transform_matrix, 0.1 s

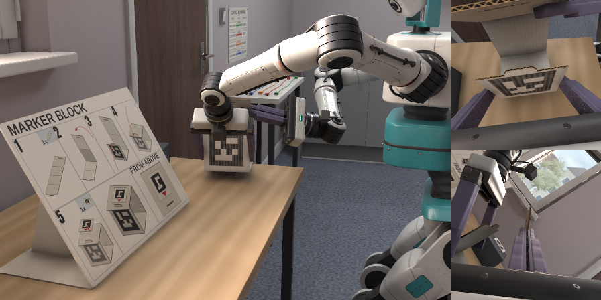R 479 232 981, 80 53 26, 17 -63 75, 2. L 504 290 869, 16 -63 -76, -97 -25 0, 119. Base. Camera -16 1528 1244, 38 -89 -26, -92 -39 0
right matrix: -0.569 0.172 0.804 0.479 0.561 -0.633 0.533 0.232 0.601 0.755 0.264 0.981; gripper: 0.002
left matrix: 0.192 -0.969 0.158 0.504 -0.740 -0.248 -0.625 0.290 0.645 0.003 -0.764 0.869; gripper: 0.119
base: 0.000 0.000 0.000

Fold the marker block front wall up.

right matrix: -0.579 0.132 0.804 0.474 0.657 -0.508 0.557 0.236 0.482 0.851 0.208 0.964; gripper: 0.000
left matrix: 0.172 -0.973 0.156 0.501 -0.740 -0.232 -0.632 0.288 0.651 -0.006 -0.759 0.860; gripper: 0.110
